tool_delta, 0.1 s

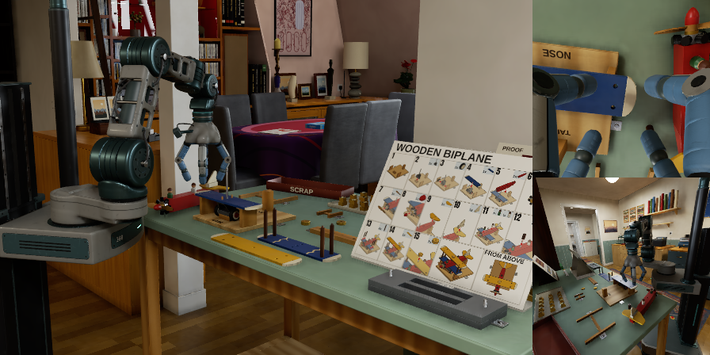R -184 348 1761, 0 100 -1, -6 1 100, 73, tips 0 -47 157, 45 0 157, 0 46 157, -46 0 157. Base. Camera 470, 0 20 98, 100 0 0

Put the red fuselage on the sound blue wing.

R536544507501501492503t500499500i503500500m500502501r499500500 B500500500
